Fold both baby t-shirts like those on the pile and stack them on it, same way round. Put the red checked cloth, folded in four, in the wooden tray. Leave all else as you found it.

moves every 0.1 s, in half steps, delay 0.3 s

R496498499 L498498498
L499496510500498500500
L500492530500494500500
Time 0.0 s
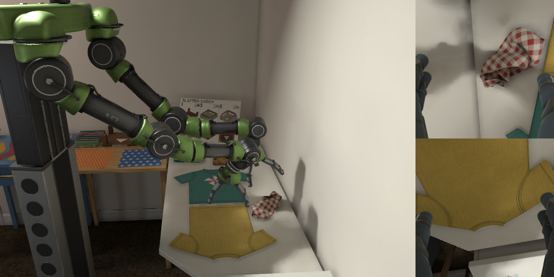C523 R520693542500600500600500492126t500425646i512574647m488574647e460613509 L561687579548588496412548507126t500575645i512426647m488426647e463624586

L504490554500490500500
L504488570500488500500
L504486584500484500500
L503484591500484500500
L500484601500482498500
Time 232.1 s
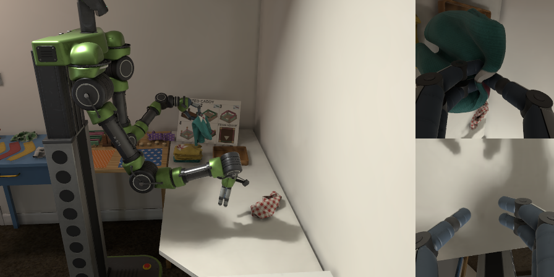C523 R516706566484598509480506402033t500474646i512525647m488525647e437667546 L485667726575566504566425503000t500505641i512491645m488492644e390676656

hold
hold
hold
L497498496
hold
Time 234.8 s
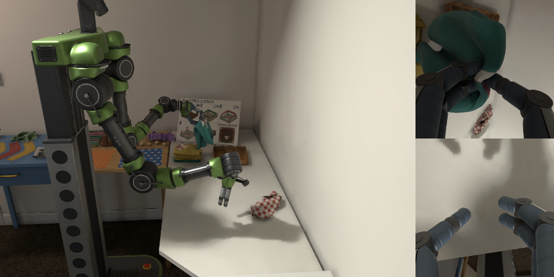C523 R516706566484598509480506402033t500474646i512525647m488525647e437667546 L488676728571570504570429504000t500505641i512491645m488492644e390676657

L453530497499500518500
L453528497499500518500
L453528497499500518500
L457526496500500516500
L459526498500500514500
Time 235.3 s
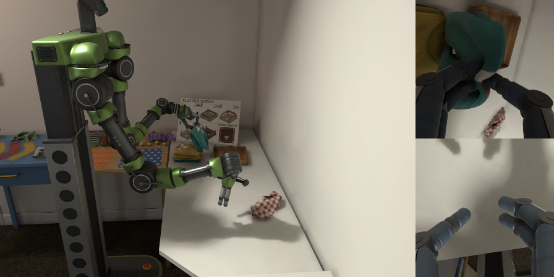C523 R516706566484598509480506402033t500474646i512525647m488525647e437667546 L480684728563578503578437504000t500505641i512491645m488492644e389676654

L461524497500500514500
L465522497500500512500
L471520498500500512500
L476516499499500510500
L484510498
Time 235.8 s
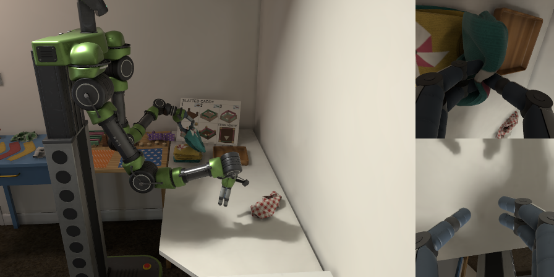C523 R516706566484598509480506402033t500474646i512525647m488525647e437667546 L472689727554584503584446504000t500505641i512491645m488492644e388676652

hold
hold
hold
hold
hold
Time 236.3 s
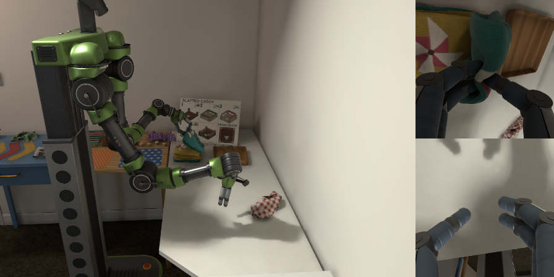C523 R516706566484598509480506402033t500474646i512525647m488525647e437667546 L468692727549587503587450505000t500505641i512491645m488492644e387676651

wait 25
L492504499500500502500
L486510500501500504500
L478518499499500506500
L473522498499500508500
L469528498499500510500
L469532498500500512500
L467534499500500514500
L467536499498500516500
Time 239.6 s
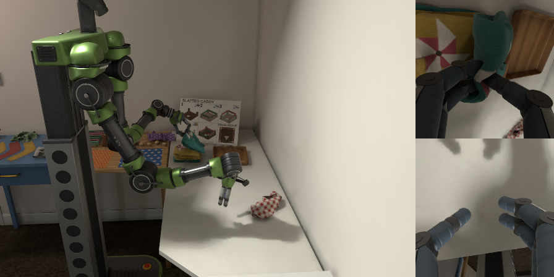C523 R516706566484598509480506402033t500474646i512525647m488525647e437667546 L465695727547588502588453505000t500505641i512491645m488492644e387676650

L469538498498500516500
L471538498498500516500
L473538498500500516500
L477536497500500516500
L484532498500500516500
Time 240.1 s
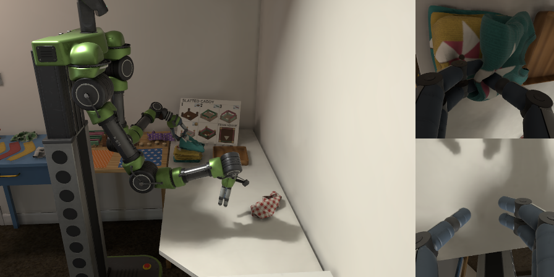C523 R516706566484598509480506402033t500474646i512525647m488525647e437667546 L459702727538592502592462505000t500505641i512491645m488492644e387675648

L488526500500500514500
L492516499
hold
hold
Li500518491
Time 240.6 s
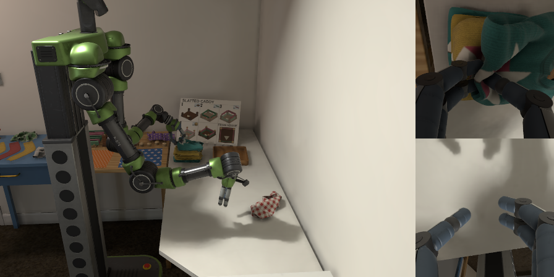C523 R516706566484598509480506402033t500474646i512525647m488525647e437667546 L455709726528596502596472505000t500505641i512491645m488492644e386675648

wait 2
L494500501
L492502501
L488502502
L488502500t500484491i500517492m500514493
L488502500t500486493i500514494m500512495
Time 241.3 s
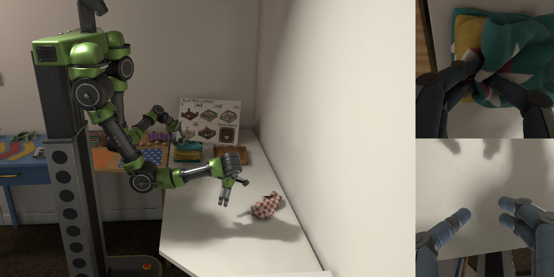C523 R516706566484598509480506402033t500474646i512525647m488525647e437667546 L454710726526597501596474505000t500505641i512491645m488492644e386675648

L488500500498498502500t500488494i500513494m500511495
L488500500t500493497i500509496m500507497
L488498498t500504502i500499500m500498501
L486498498500500502500t500511504i500493501m500492502
L486498498t500513504i500492502m500490502
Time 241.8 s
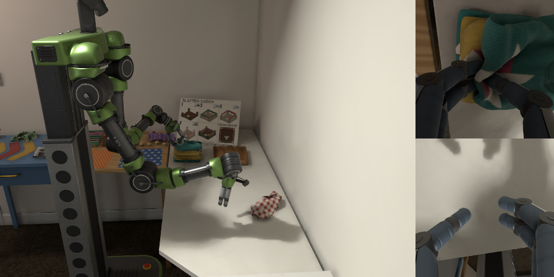C523 R516706566484598509480506402033t500474646i512525647m488525647e437667546 L452711726526597501596474505000t500506641i512490645m488492644e386675647

L488498500t500515503i500489501m500488501
L488498500500500502500t500508502i500495501m500494501
L488498500t500507500i500494500m500493500
L488498498t500503500
L488498498500500502500t500505499i500494500m500494500
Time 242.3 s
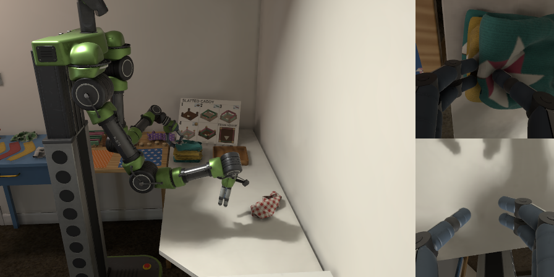C523 R516706566484598509480506402033t500474646i512525647m488525647e437667546 L450711726525597501597475506022t500520646i512481647m488482646e386675646

L488498498t500503500i500496500
L488498500500500502500t500505500i500494500m500494500
L490496499i500496500m500496500
L490486499t500504500i500496500m500496500
L492474499t500503500i500497500m500497500
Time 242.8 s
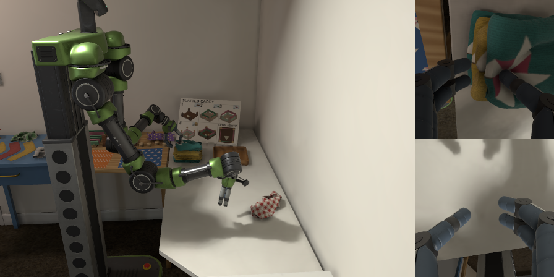C523 R516706566484598509480506402033t500474646i512525647m488525647e437667546 L448711726523597501597477506035t500526645i512475647m488475647e386675646

L492464499
L492458501t500502500i500498500m500498500
L492458501
L492456503
L501450508i500499500m500499500
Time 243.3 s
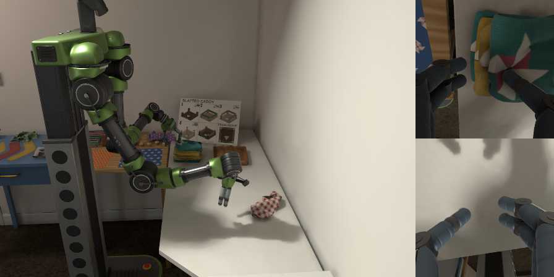C523 R516706566484598509480506402033t500474646i512525647m488525647e437667546 L446707726523597501597477506044t500531646i512470647m488470647e386675646

L510442513500502500500t500501500
L517436518
L521432521500504500500t500501500i500499500m500499500
L521432521
L523432521t500501500i500499500m500499500
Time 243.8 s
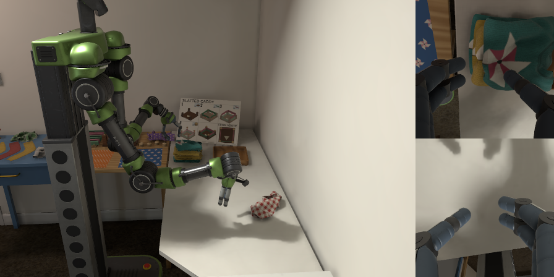C523 R516706566484598509480506402033t500474646i512525647m488525647e437667546 L447697727523597501597477505047t500532646i512469647m488469647e388676649

L521432521500502500500
L521430521t500501500i500499500m500499500
L521430521500504500500
L521434519
L514452514
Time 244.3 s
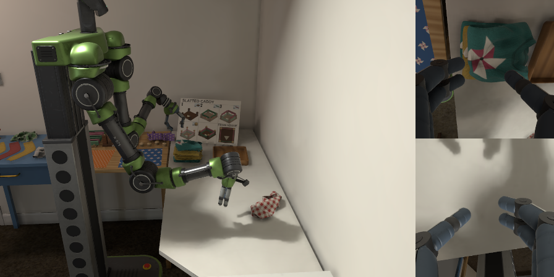C523 R516706566484598509480506402033t500474646i512525647m488525647e437667546 L451683732523597501597477504048t500533646i512468647m488468647e392676661

hold
hold
hold
hold
L508498487500502500500
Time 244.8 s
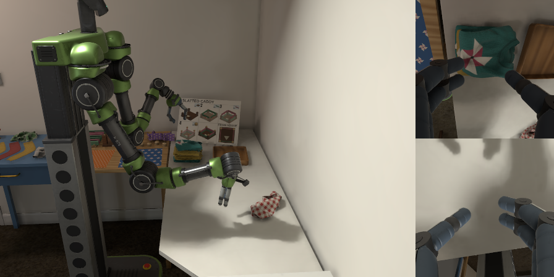C523 R516706566484598509480506402033t500474646i512525647m488525647e437667546 L455673735522597501597478502049t500534646i512468647m488468647e397675671

L520500473502504498500
L530500457502508498500
L537500448503510495500
L542498441503512495500
L547498435503512495500
L553498430503512495500
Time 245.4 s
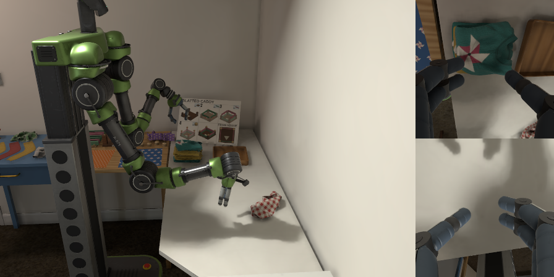C523 R516706566484598509480506402033t500474646i512525647m488525647e437667546 L457674732523597501597477500049t500534646i512467647m488468647e397675670

L556500423505514495500t500499500i500501500m500501500
L561502419505516495500
L563502414505516495500
L568502410505516493500
L570502407505518493500t500499500i500501500m500501500
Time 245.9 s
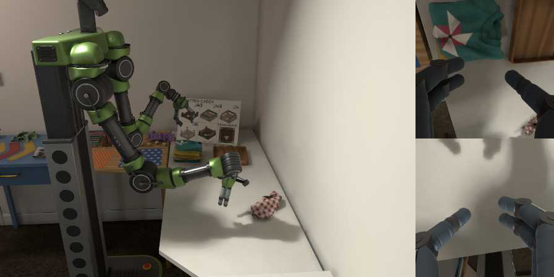C523 R516706566484598509480506402033t500474646i512525647m488525647e437667546 L468673719525597501596475491049t500534646i512468647m488468647e396676664

L571502403505518493500
L573502401505520493500t500499500
L574504399505520493500
L576506396505520493500t500499500i500501500m500501500
L578506396507520493500
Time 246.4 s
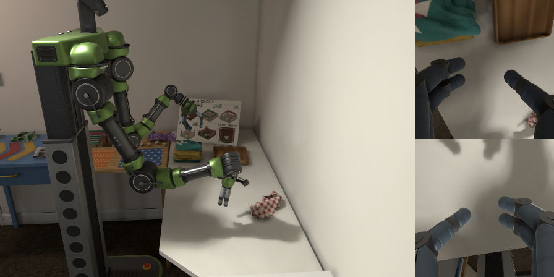C523 R516706566484598509480506402033t500474646i512525647m488525647e437667546 L482674702529596502594472479047t500533646i512469647m488469647e394676660

L578506394507520493500t500499500
L578506394507520493500
L578508394507520493500t500499500i500501500m500501500
L578512394507520495500
L576514396507520495500
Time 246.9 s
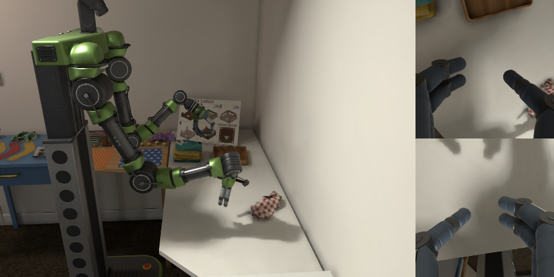C523 R516706566484598509480506402033t500474646i512525647m488525647e437667546 L498675681533594502589470465045t500532646i512469647m488469647e397676660

L574518397507520495500
L574520399507520495500
L573522401507520495500
L569524403505520495500t500499500i500501500m500501500
L566526408505518495500
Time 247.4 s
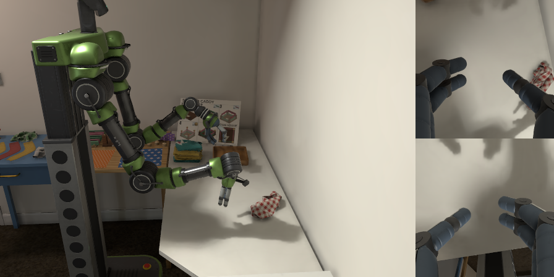C523 R516706566484598509480506402033t500474646i512525647m488525647e437667546 L514678660536593503582470451044t500531646i512470647m488470647e405675659

L564526410505518495500
L561526415505516495500
L557524419505516495500t500499500i500501500m500501500
L554524424505516495500
L551522430506514497500
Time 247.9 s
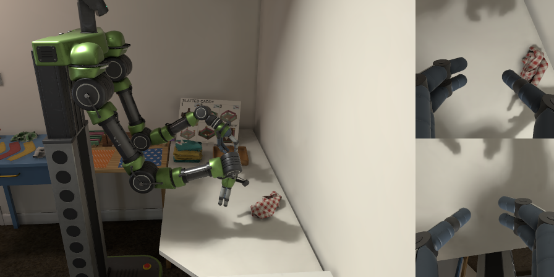C523 R516706565484598509480506402033t500474646i512525647m488525647e436667546 L529684641539592503574471440042t500530646i512471647m488471647e415673655

L546522437506512497500
L540520442504512497500
L535518449504510497500
L530514457504510497500
L520508471502506498500
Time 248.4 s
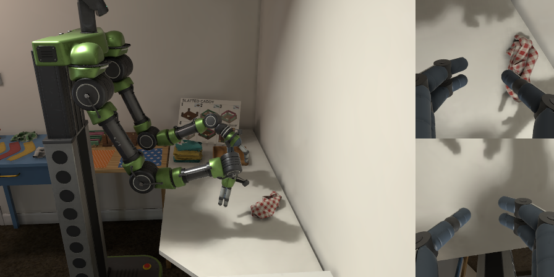C523 R516706565484598509480506402033t500474646i512525647m488525647e436668546 L540689625541591503567472431041t500529646i512472647m488472647e425669651

hold
hold
hold
hold
hold
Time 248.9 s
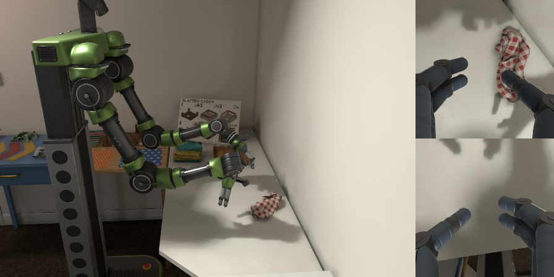C523 R516706565484598509480506402033t500474646i512525647m488525647e436668546 L546692617542591502562473427041t500529646i512472647m488472647e430667648

hold
L498498502
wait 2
L496500503
Re504506499 L496506503e502508500
Re506514499 L498516502e502516500
R498496500e508524501 L498526500e504528499
Re512532500 L498536500e504536499
Re514538500 L498542500e502544500
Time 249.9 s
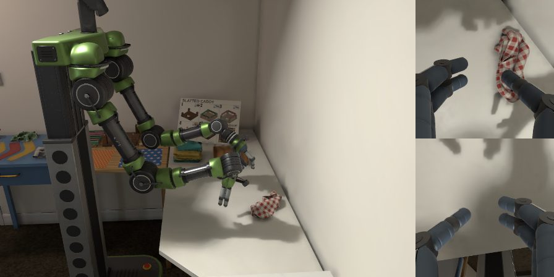C523 R516706565484598509480506402033t500474646i512525647m488525647e436668546 L546692617542591502562473427041t500529646i512472647m488472647e430667648

Re514542500 L498546500e502548500
Re516544500 L498548500e504550499
Re516542500 L498546500e504548499
R498500502e516538500 L498542500e504544499
Re514532500 L498536500e502538500
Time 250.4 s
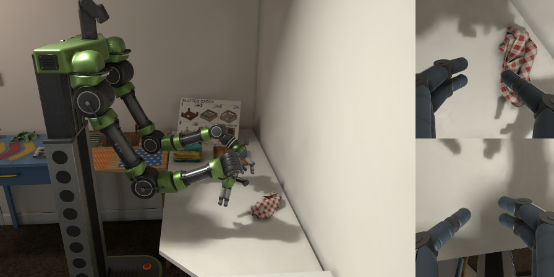C523 R517706565484598509480506402033t500474646i512525647m488525647e438674546 L546699617542591502562473427041t500529646i512472647m488472647e430675648

L498528500e502528500
L498518500e502518500
hold
hold
hold
